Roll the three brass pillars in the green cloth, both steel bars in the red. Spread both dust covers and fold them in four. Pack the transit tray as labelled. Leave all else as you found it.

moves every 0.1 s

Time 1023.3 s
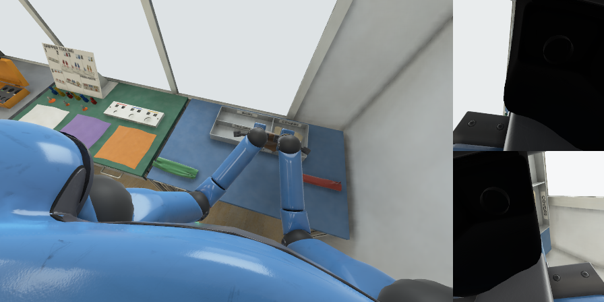C559 R569671370520572566521431569006e558650254 L542671378520572566479569431007e476648283

hold
hold
hold
hold
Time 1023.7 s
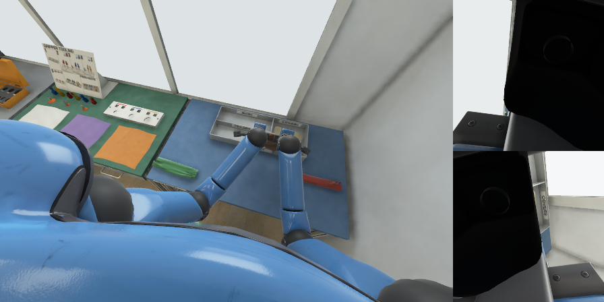C560 R569671370520572566521431569006e557650254 L542671378520572566479569431007e476648283

hold
hold
R500501499 L500501499
R500503499 L500503499
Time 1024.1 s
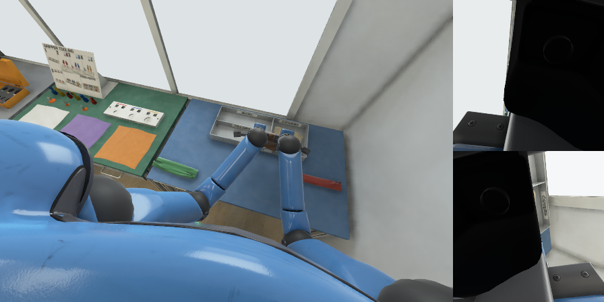C560 R569671370520572566521431569006e557650254 L542672378520572566479569431007e476648283

R500507498 L499506498
R499509497499500500500 L499509497499500500500
R499512496 L499512496
R499514495499500500500 L499515495499500500500
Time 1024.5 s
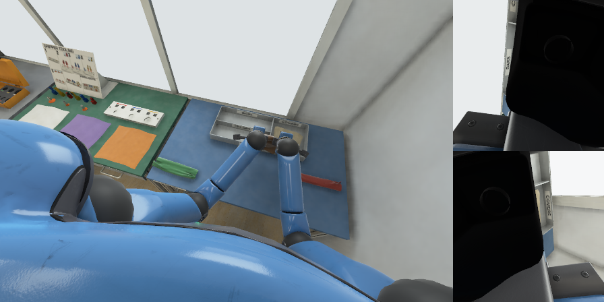C560 R569676369520573565521432570006e557650252 L541676377520573566479569430007e475648282

R498516494 L498516495
R498517494499500501500 L498516494499500500500
R498516494 L498516493498499501500
R498515492499500500500 L498515492
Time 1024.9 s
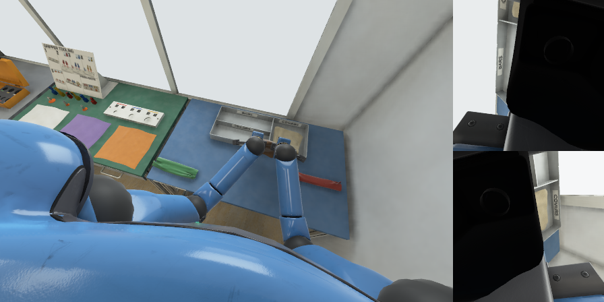C560 R568683366520574565522433571006e557651249 L541683374519574564479567429007e474649280

R497515490 L497514491
R497514490 L497514490
R497513489 L496513489
R496512488 L496512488
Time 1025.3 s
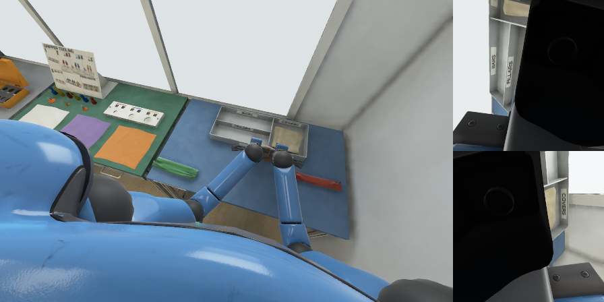C560 R567690361520574564522433571006e557652245 L539689370519574564479567429007e471650277

R496511487 L496512487
R496511486 L496512486
R496511485 L496511485
R495510484 L495510484
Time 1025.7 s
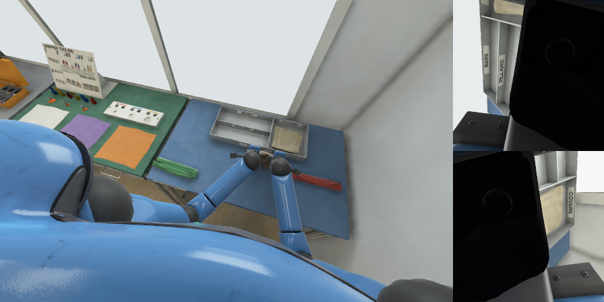C560 R565695355520574564522433571006e557653238 L538695363519574564479567429007e467652272

R495509484 L495509484
R495509483 L495509484
R495510483 L495510483
R495510483 L495509483
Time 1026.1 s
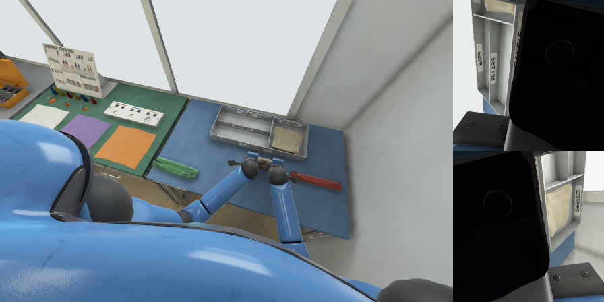C560 R563699348520574564522433571006e557653231 L535699356519574564479567429007e463653268

R495510483 L494509483
R495509483 L495509483
R495509484 L495510483
R495510483501500500500 L495510484
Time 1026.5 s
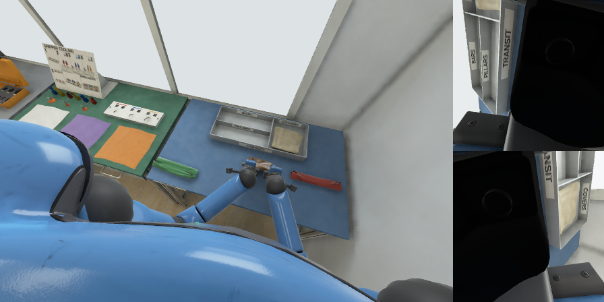C560 R561703340520574564522433571006e558653224 L533703348519574564479567429007e458653263

R495509483 L495510484501500499500
R495509483 L495510483
R495510484501500499500 L495510483501500500500
R495510484 L495509484501500500500
